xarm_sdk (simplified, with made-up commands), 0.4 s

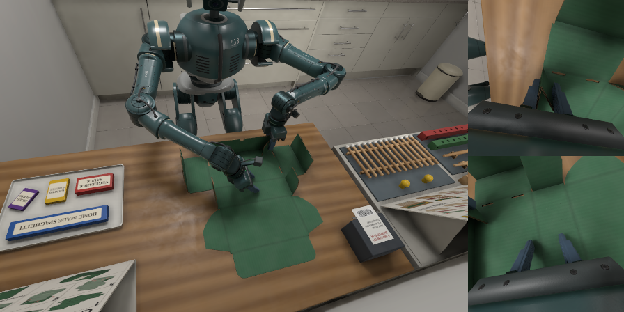R 568 36 18, 3 61 -79, 100 -4 1, 49. L 417 153 42, 0 0 -100, 100 -3 0, 26. Base. Camera 957 -220 712, -59 25 -77, 27 96 10
right.set_servo_cartesian([567.6, 36.5, 18.4, 179.4, -37.4, 88.0])
right.set_gripper_position(381)
left.set_servo_cartesian([417.4, 152.8, 42.4, -180.0, -0.1, 88.1])
left.set_gripper_position(204)
base.move(0.0, 0.0, 0.0)

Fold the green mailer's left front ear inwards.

right.set_servo_cartesian([563.4, 37.1, 4.7, 179.5, -36.5, 88.4])
right.set_gripper_position(390)
left.set_servo_cartesian([414.3, 142.3, 41.7, -179.9, 0.1, 88.2])
left.set_gripper_position(200)
